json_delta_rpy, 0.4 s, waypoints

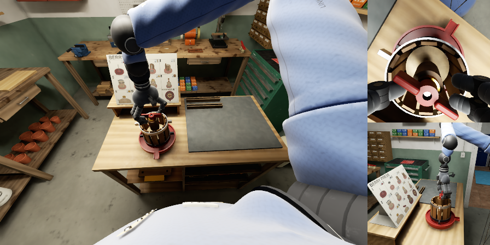R 577 67 1084, 0 0 -100, -41 91 0, 59, tips 0 -42 167, 15 39 167, -15 39 168. Base. Head -10 50. Camera 132 -17 1544, 63 -12 -77, -18 -98 0

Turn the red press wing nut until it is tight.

{"arm": {"position": {"x": 1.0, "y": -0.2, "z": 4.8}, "rotation": {"roll": 0.2, "pitch": 0.0, "yaw": -0.1}, "grip": 0.41, "thumb": {"thumb_x": 0.0, "thumb_y": -3.6, "thumb_z": 5.7}, "index": {"index_x": 0.0, "index_y": 4.5, "index_z": 6.0}, "middle": {"middle_x": 0.0, "middle_y": 2.7, "middle_z": 6.4}}, "head": {"pan": 0.6, "tilt": -0.1}}
